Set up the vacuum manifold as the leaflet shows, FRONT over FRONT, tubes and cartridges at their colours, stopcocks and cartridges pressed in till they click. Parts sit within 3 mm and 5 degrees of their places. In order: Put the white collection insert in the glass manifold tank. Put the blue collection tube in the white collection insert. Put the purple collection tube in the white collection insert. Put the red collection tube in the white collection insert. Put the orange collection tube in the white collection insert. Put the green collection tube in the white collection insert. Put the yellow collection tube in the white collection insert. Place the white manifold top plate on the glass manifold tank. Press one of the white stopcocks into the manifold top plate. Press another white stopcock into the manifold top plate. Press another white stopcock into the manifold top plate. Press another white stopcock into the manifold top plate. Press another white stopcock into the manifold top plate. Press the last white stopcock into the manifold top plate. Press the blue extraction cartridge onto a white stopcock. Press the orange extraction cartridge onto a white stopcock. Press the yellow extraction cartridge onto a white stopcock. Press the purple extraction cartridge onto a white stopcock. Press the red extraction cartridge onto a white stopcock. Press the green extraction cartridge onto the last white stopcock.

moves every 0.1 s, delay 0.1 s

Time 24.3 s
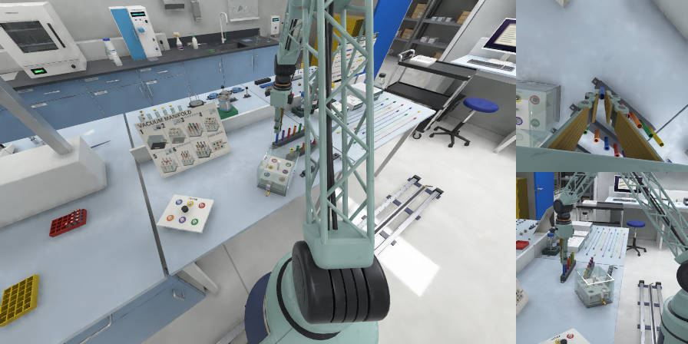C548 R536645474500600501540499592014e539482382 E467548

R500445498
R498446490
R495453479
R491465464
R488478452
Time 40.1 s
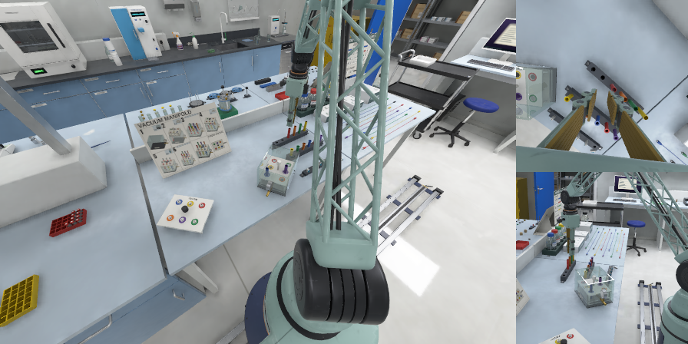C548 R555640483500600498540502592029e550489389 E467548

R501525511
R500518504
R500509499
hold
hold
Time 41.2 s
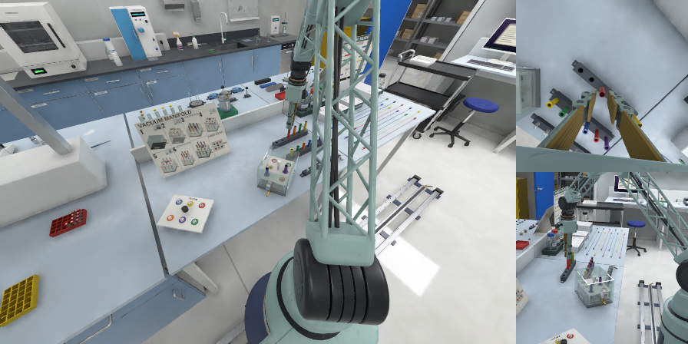C548 R556649487500600500539500592029e550493393 E467548

R500512500
R500510500
R500505500
hold
hold
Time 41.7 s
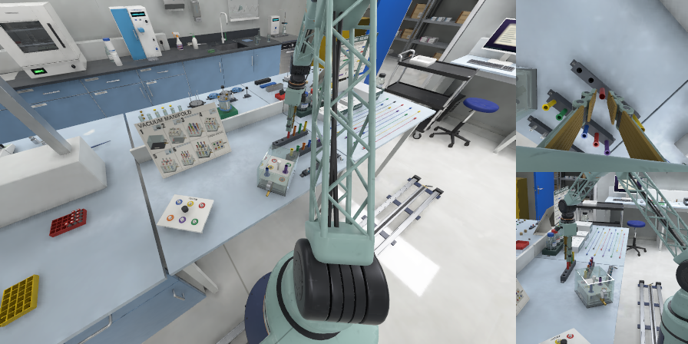C548 R556653487500600500539500592029e550495395 E467548

R500500500500500500471
hold
hold
hold
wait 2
R500497500
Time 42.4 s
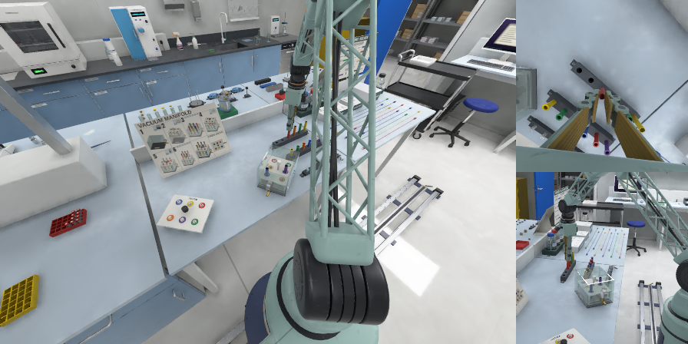C548 R556653487500600500540500592014e550495395 E467548

R500491500
R500479500
R500465500
R498455497
R496450491
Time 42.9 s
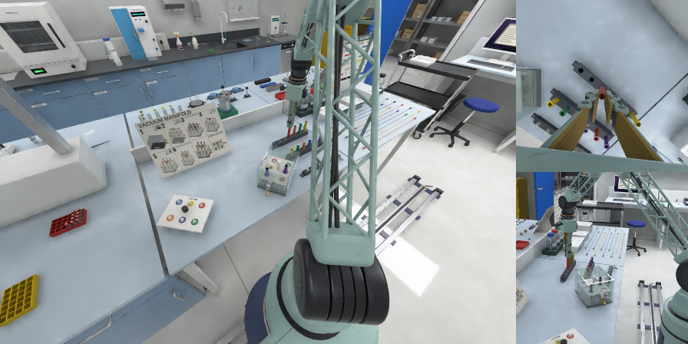C548 R556643487500600501540499592014e550489389 E467548

R491453480
R486460468
R482472458
R480481451
R478486449
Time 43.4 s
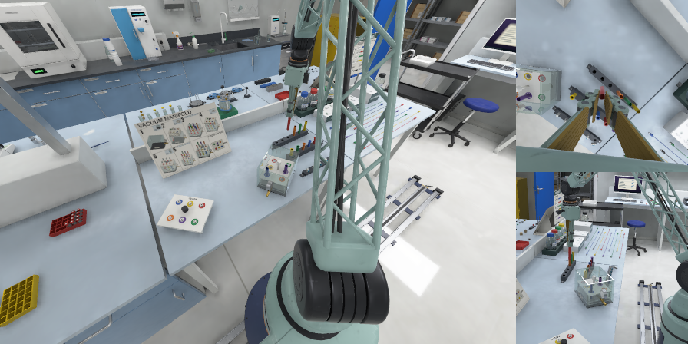C548 R550623473500600502540498592014e546472370 E467548

R478488448
R478488449
R478489449
R478488448
R478488448
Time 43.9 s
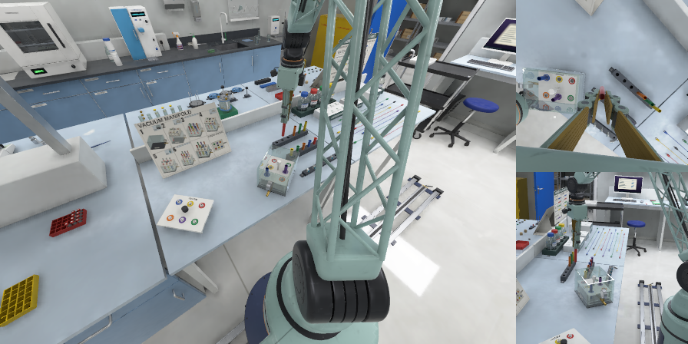C548 R538617446501600502540498592014e540459349 E467548

R479490450
R480494454
R484505463
R489520475
R495535487
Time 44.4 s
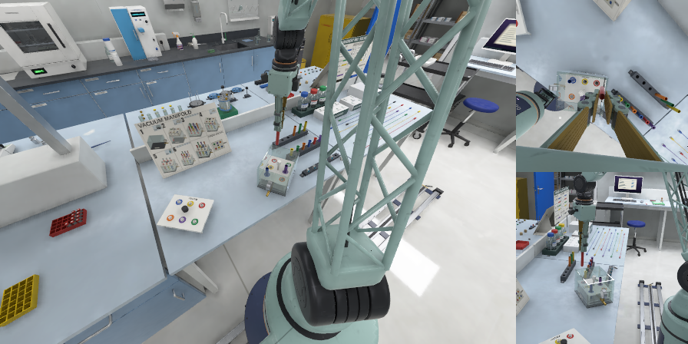C548 R529615424501600502539498592014e537452335 E467548

R498544496
R500539500
R500528500
R500514498
R500505499
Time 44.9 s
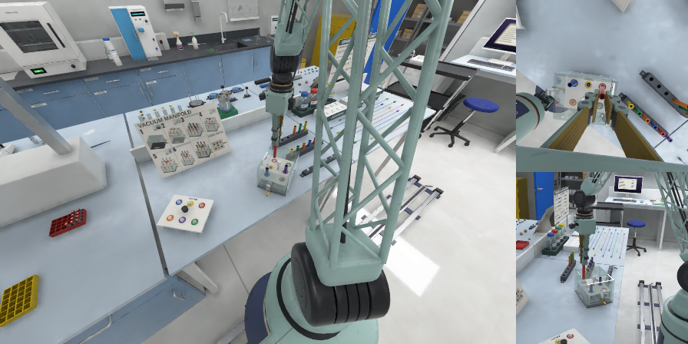C548 R528632422500600499540501592014e536458347 E467548

R500500500501500500500
hold
hold
hold
R501505500
R501511500
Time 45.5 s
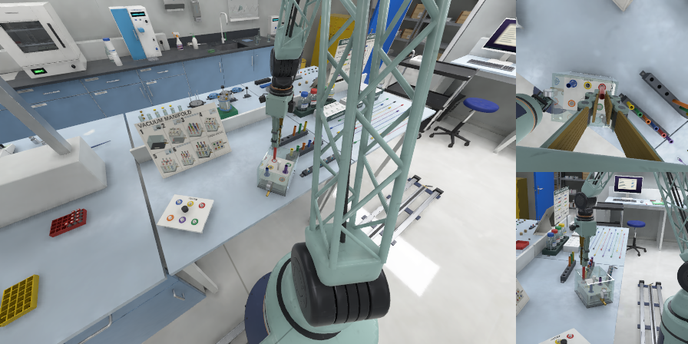C548 R528633422500600500540500592014e536458347 E467548

R501516500
R500518500
R500524500
R500530500
R500528500
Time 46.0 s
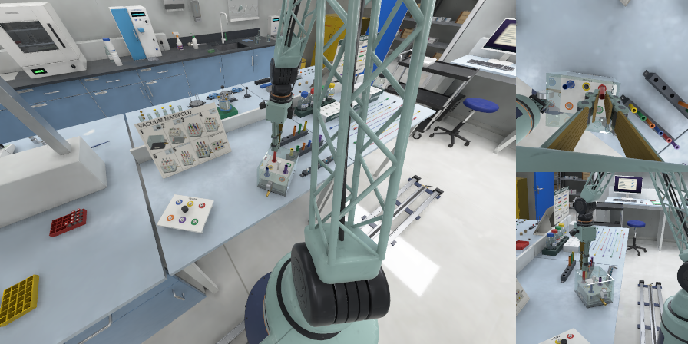C548 R528643422500600500540500592014e535463356 E467548

R500520500
R500510499
hold
hold
hold
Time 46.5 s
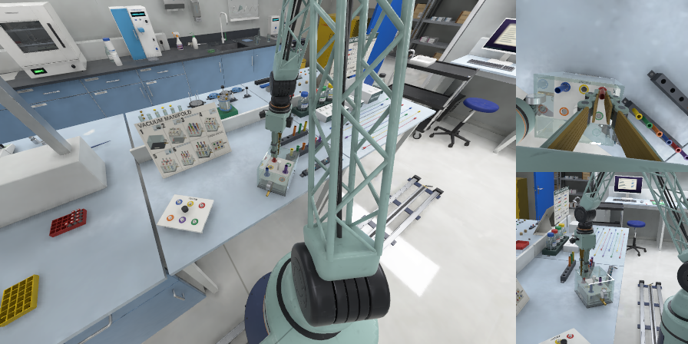C548 R528650422500600500540500592014e535465360 E467548

R500500500500500500510
R500500500500500500507
hold
hold
R500499500
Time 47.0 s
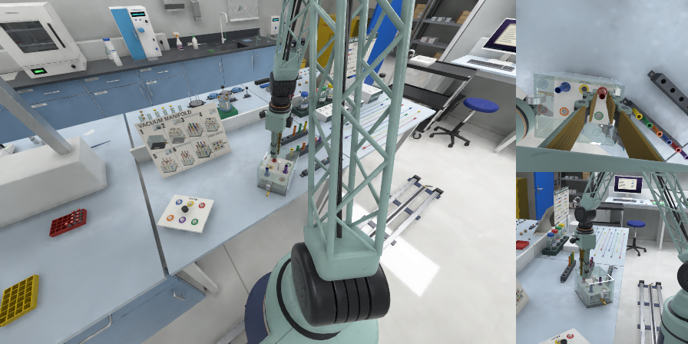C548 R528650422500600500540500592021e535465360 E467548

R500494500
R500486500
R500475501
R502468504500500500508
R507473513
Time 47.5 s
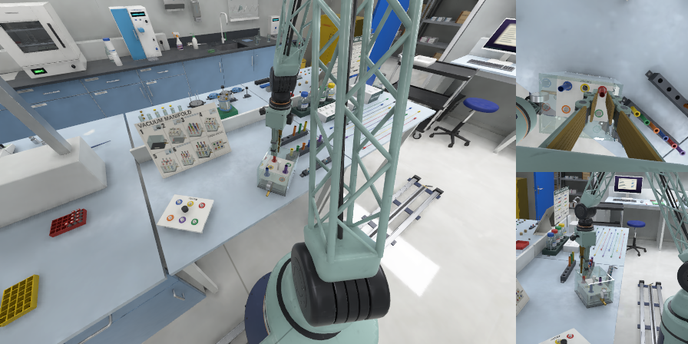C548 R528643422500600501540499592021e535461353 E467548

R513484523
R519496537
R523501545
R526504550
R527504551
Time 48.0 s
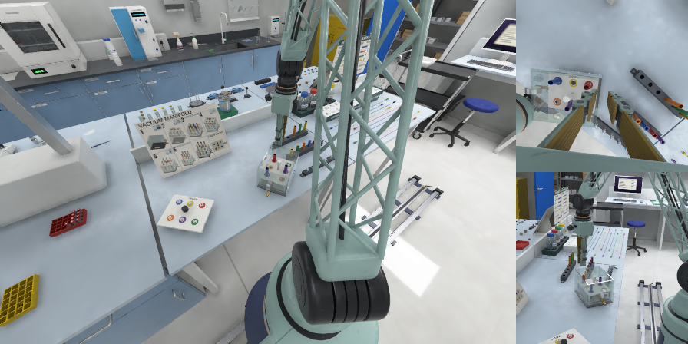C548 R537637438499600499540501592029e541466361 E467548

R527503551
R527503551
R527504552
R527503552
R527504552
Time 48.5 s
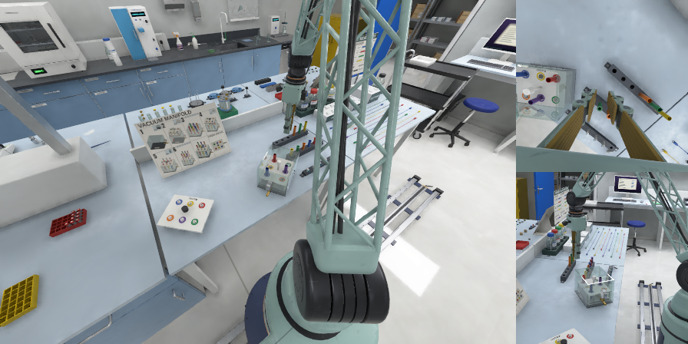C548 R549638461499600498539502592029e547475374 E467548

R527504551
R527505550
R524507547
R519515537
R513523525
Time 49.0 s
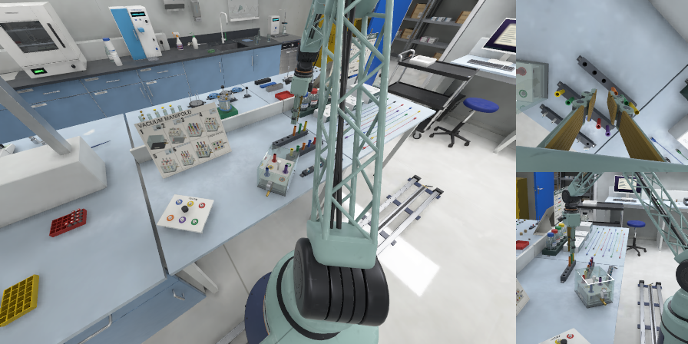C548 R563640489499600498540502592029e555493393 E467548

R506524513
R502518505
R500510500
hold
hold
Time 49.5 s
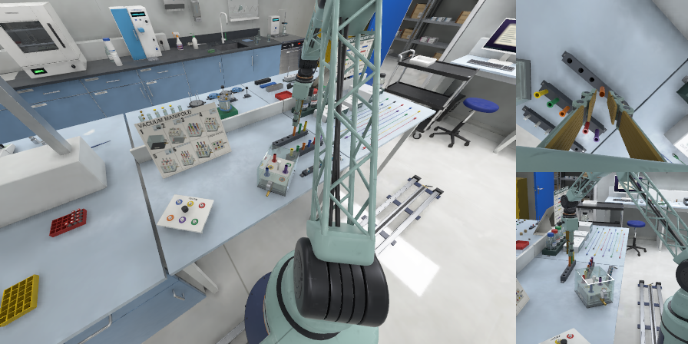C548 R566649493500600499540501592029e556498397 E467548

hold
hold
R500504501
R500509501
R499512500
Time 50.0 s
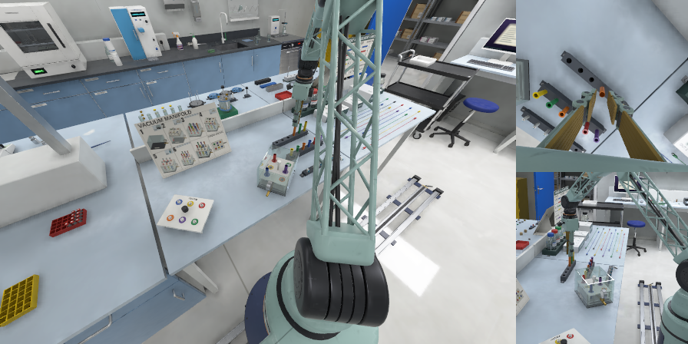C548 R566650494500600500540500592029e556499397 E467548

R499510500
R500505500
hold
hold
R500500500500500500470
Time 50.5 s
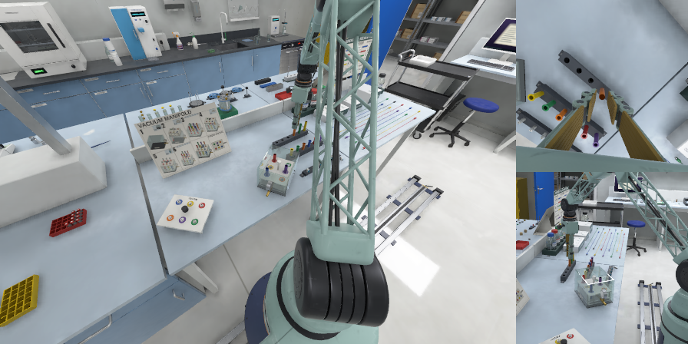C548 R566653494500600500540500592029e556500398 E467548

hold
hold
hold
hold
hold
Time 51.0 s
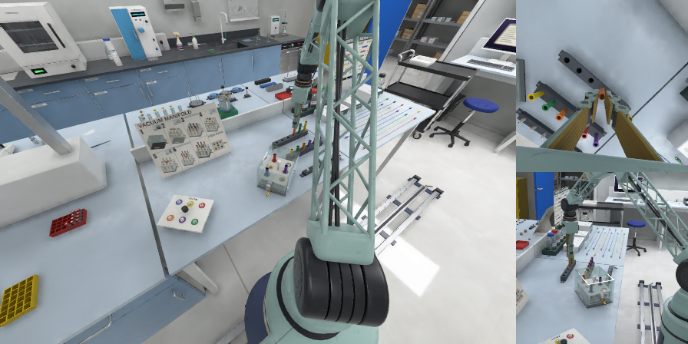C548 R566653494500600500540500592014e556500398 E467548

R500499500
R500494500
R500485500
R500471500
R499458499
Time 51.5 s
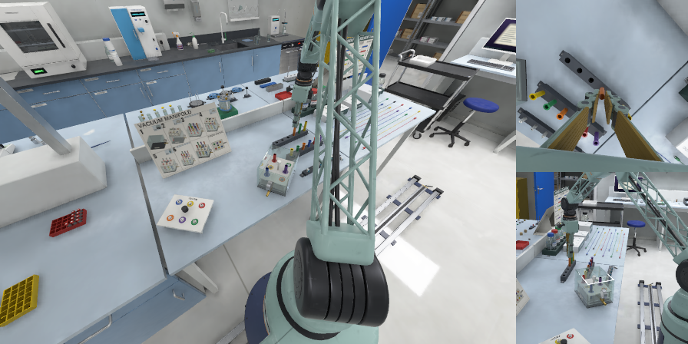C548 R566650494500600500540500592014e556497396 E467548

R497450492
R495450484
R491459470
R488470458
R485481449
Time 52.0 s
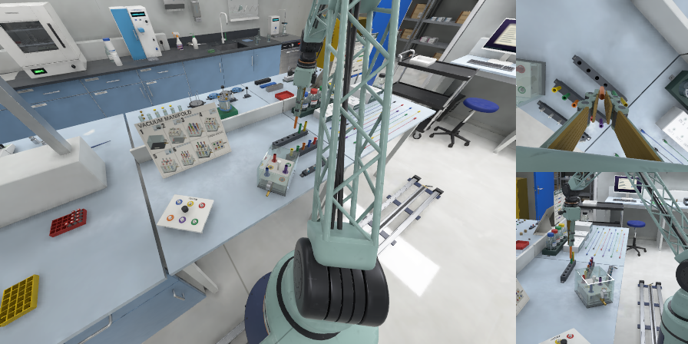C548 R563627485500600502540498592014e553481380 E467548

R485487445
R484491444
R484491444
R484491445
R484491445
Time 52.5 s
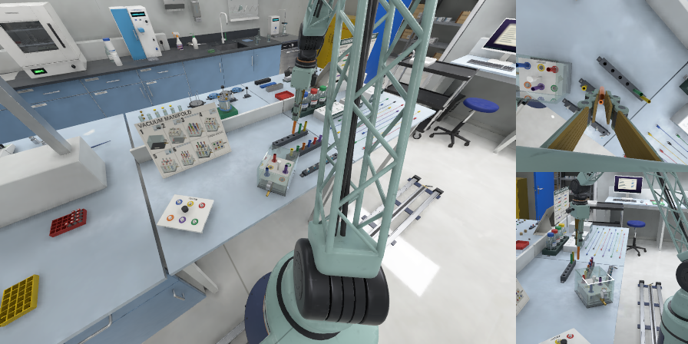C548 R555620457501600503540497592014e548464358 E467548

R484492444
R484491444
R485491445
R484491444
R484492444
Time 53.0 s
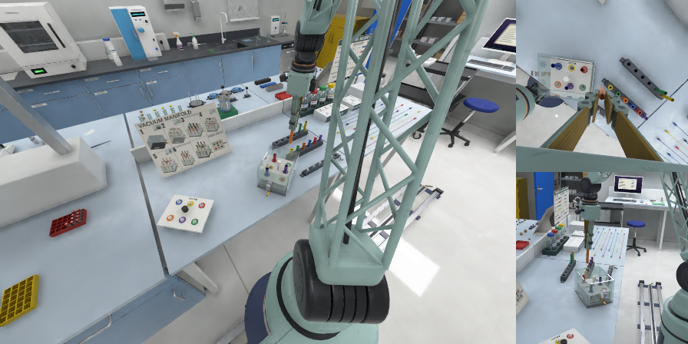C548 R547616429501600503539497592014e544452336 E467548

R484492444
R485491445
R485492445
R486495449
R487502455
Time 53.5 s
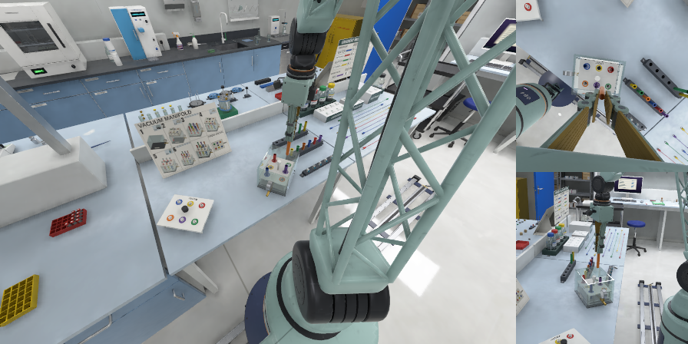C548 R539612401501600503540497592014e542444312 E467548

R491517468
R494532481
R497543493
R500544498
R501535500
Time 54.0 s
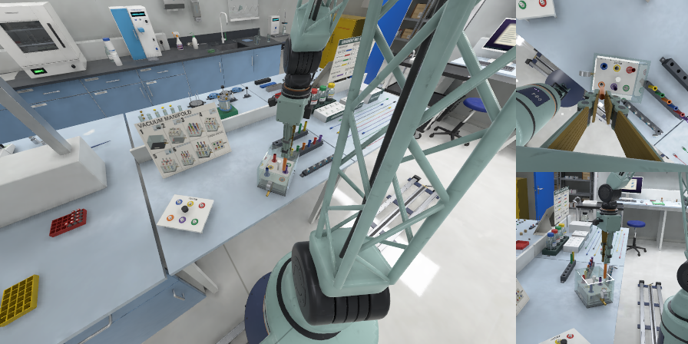C548 R535625389500600500539500592014e540447321 E467548

R500521500
R499508499
hold
R500500500
hold
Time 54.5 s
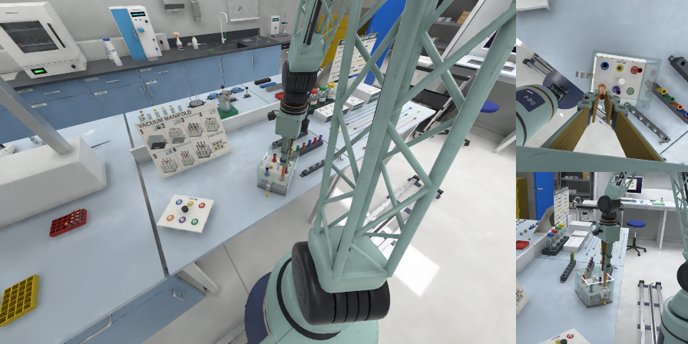C548 R535633389500600500540500592014e540449326 E467548

hold
R500506500
R501511499
R501515500
R500516500
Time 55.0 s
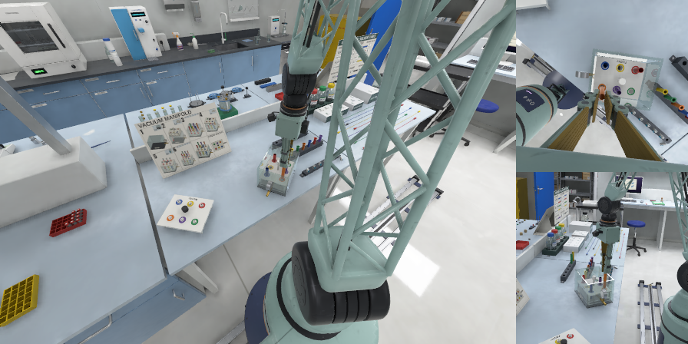C548 R536636389500600500540500592014e540450330 E467548

R500524500
R500532500
R500529500
R500520500
R500509499
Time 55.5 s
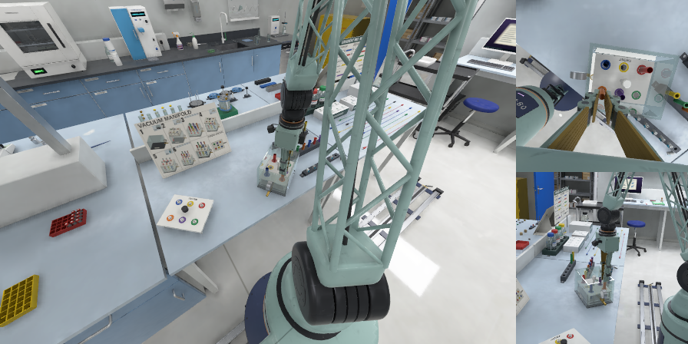C548 R536649389500600499540500592014e539456344 E467548

hold
hold
hold
R500500501500500500510
R500500500500500500508
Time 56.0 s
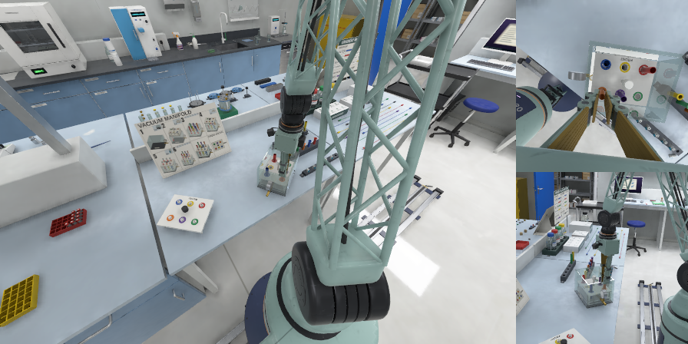C548 R536650389500600500540500592014e539456344 E467548

hold
hold
hold
R500494499
R500486500
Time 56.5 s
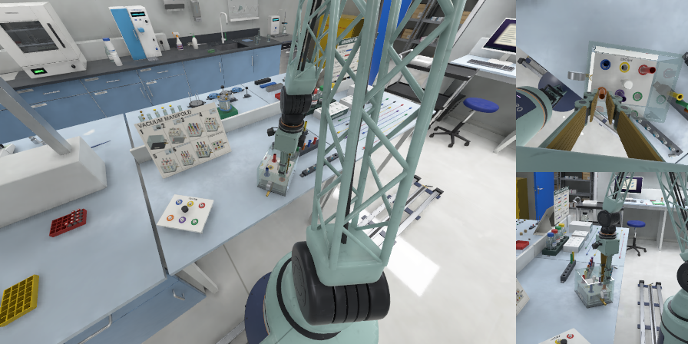C548 R536650389500600500540500592022e539456343 E467548

R500474500
R501467504500500500507
R505471513
R509482526
R514495541
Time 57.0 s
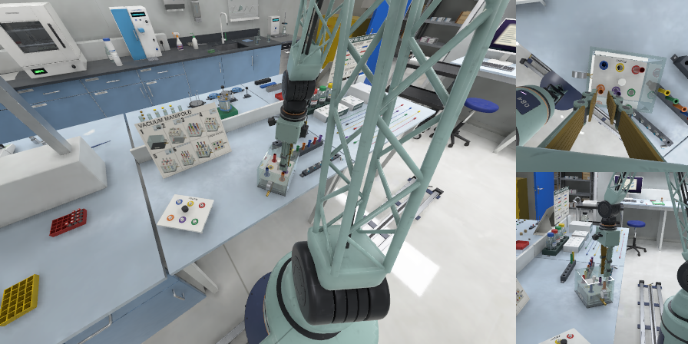C548 R537637392500600501539499592029e541451333 E467548

R518500550
R520502555
R520502555
R520502555
R521503556
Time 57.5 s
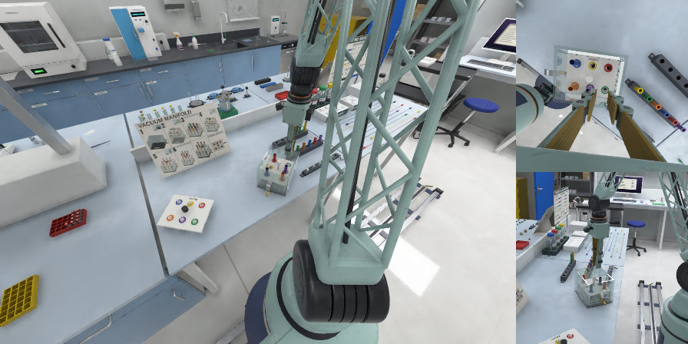C548 R546637418499600499540502592029e546459349 E467548

R521503556
R520502556
R520502556
R520502555
R520503556
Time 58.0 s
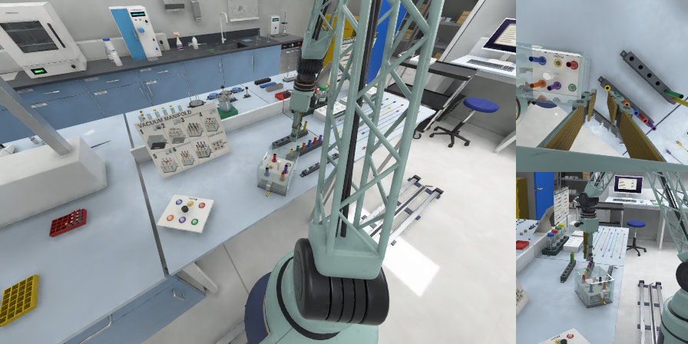C548 R556637446499600498540502592029e551470367 E467548

R520503556
R520503556
R520503556
R520502556
R520503556
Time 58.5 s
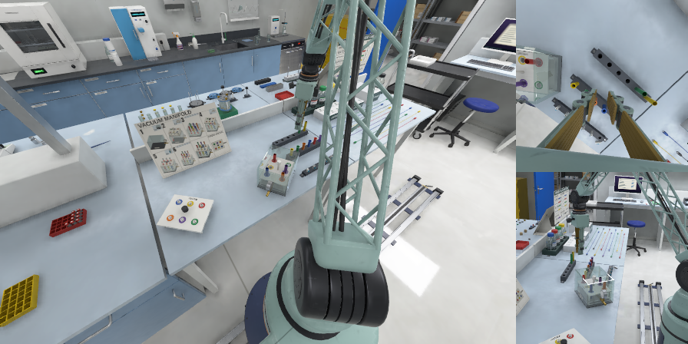C548 R565638471499600498539502592029e556481381 E467548

R520504554
R518506551
R514515539
R509524526
R504526513
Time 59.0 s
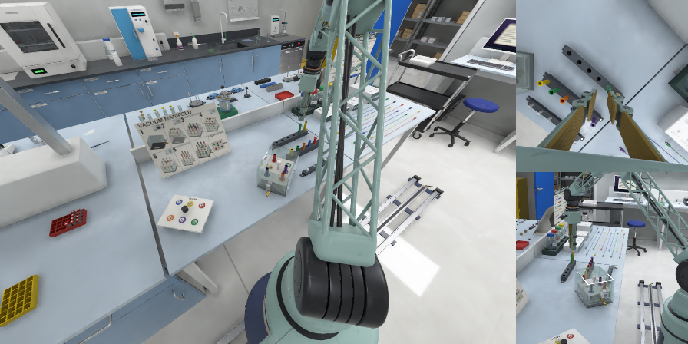C548 R575642498499600498539502592029e561501399 E467548

R501519505
R500509501
R500503500
hold
hold
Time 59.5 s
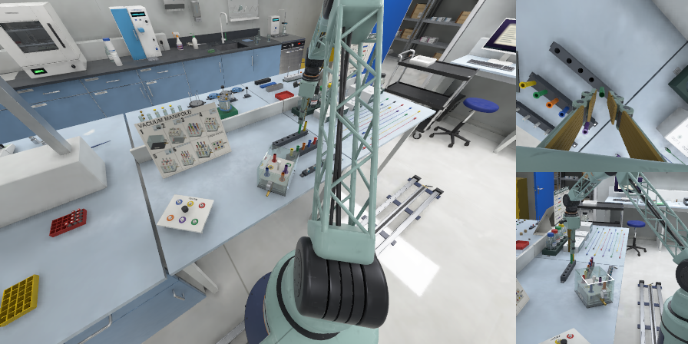C548 R576649500500600500540500592029e562503400 E467548

hold
R500504500
R500509500
R500512500
R500510500
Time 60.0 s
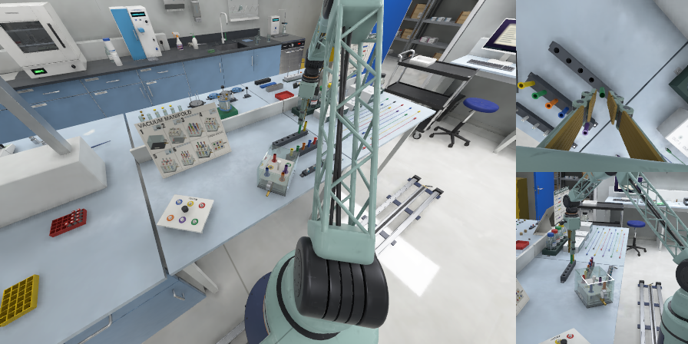C548 R576651500500600500540500592029e562504401 E467548

R500506499
hold
hold
R500500500500500500471
hold
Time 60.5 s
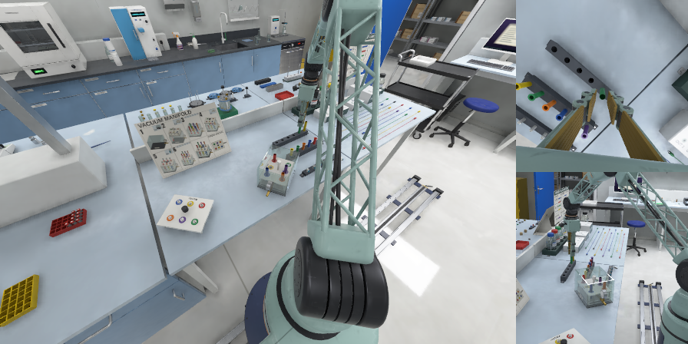C548 R576653500500600500540500592029e562505402 E467548

hold
hold
hold
hold
R500499500
R500493500
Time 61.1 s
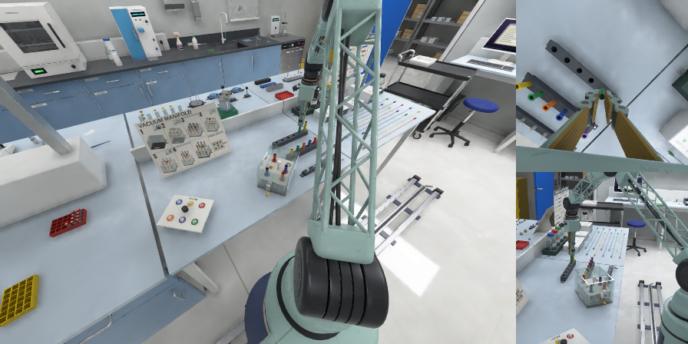C548 R576654500500600500540500592014e562505402 E467548

R500484500
R500469500
R499457499
R497449492
R494450482
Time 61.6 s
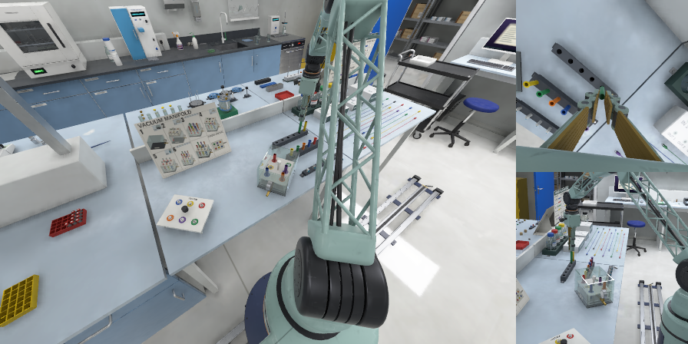C548 R576642500500600501540499592014e561500397 E467548

R489459468
R485469456
R482481448
R481487445
R480491445
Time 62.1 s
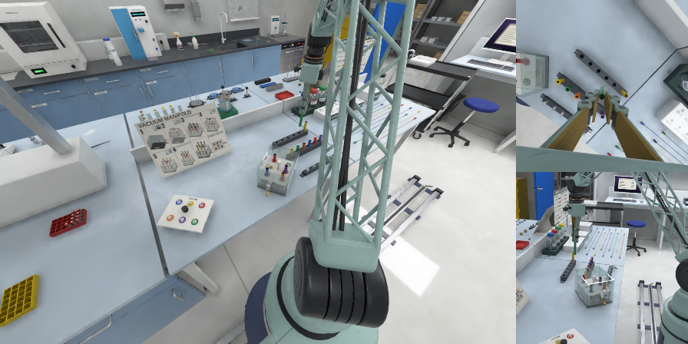C548 R569623480501600503540497592014e555476375 E467548

R480491444
R481490444
R481490444
R480491444
R480491444
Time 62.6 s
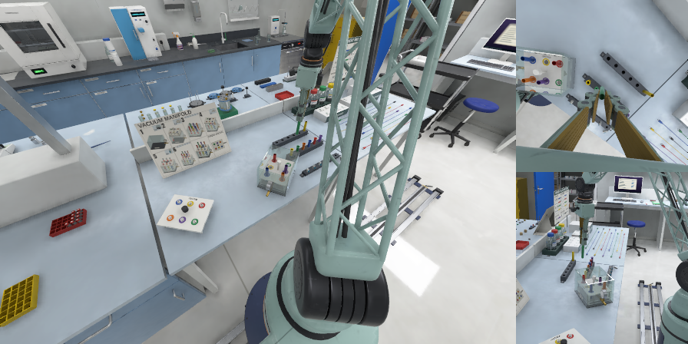C548 R559618451501600503540497592014e550461353 E467548

R481490444
R481491445
R481492446
R483497450
R487509461
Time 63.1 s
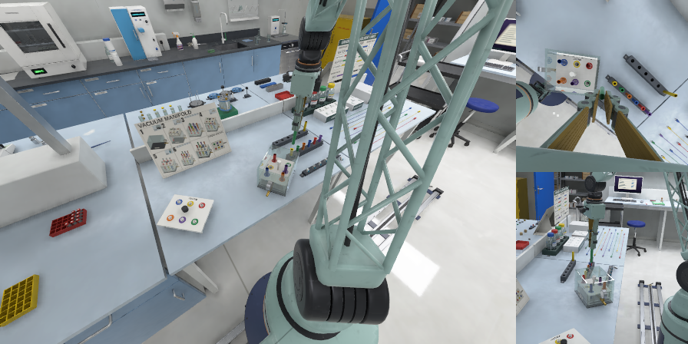C548 R549614424501600503540497592014e545450331 E467548

R491524475
R496539489
R499544496
R500536500
R500523500
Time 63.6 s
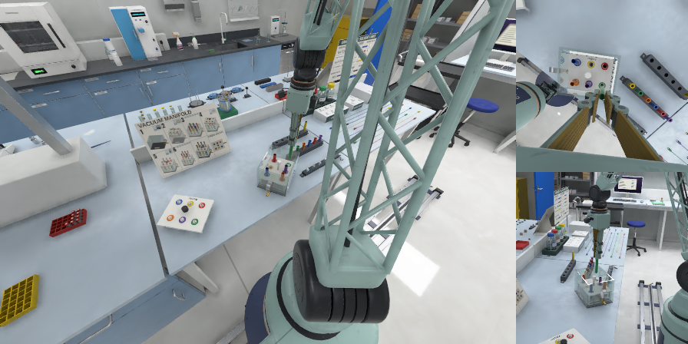C548 R546629414500600499539501592014e545454340 E467548

R500509499
hold
hold
hold
hold
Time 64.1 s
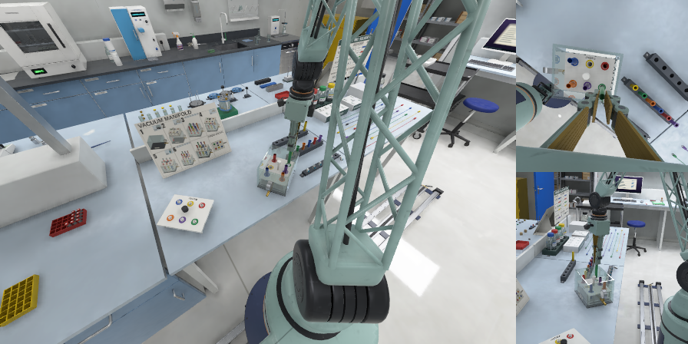C548 R546633414500600500540500592014e545455342 E467548

R501504499
R501508499
R501512500
R500512500
R500515500
